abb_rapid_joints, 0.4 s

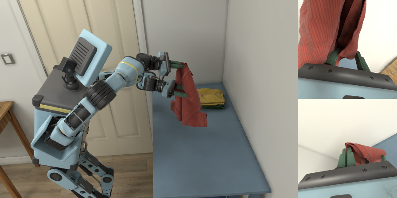R joints 155 7 -112 81 -116 49 -64, 648 53 543, 92 25 -30, 5 -84 -55, 4. L joints 100 24 -70 100 14 -59 64, 671 23 395, 94 -32 -14, -33 -95 0, 50. Torso joints 452. Base. Camera 556 -1100 1157, -7 82 -57, 99 1 -11
T_ROB_R: MoveAbsJ [154.8,6.6,-112.4,80.7,-115.8,48.6,-63.8], vmax, fine, tool0;
T_ROB_R: g_MoveTo 3.5;
T_ROB_L: MoveAbsJ [100.2,24.3,-69.8,99.8,13.8,-58.7,64.4], vmax, fine, tool0;
T_ROB_L: g_MoveTo 50.1;
Set_torso [451.8];
Set_base [0.0,0.0,0.0];

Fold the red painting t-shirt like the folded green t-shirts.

T_ROB_R: g_MoveTo 3.2;
Set_base [0.1,0.1,0.0];
